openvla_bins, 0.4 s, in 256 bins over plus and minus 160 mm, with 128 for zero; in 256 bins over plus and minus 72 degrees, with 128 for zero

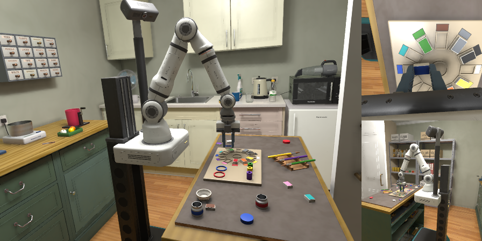R 237 121 1151, 7 97 25, 97 -1 -24, 30. Base. Camera 486, -7 -97 -24

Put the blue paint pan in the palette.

108 147 126 128 135 129 63 128 128 128
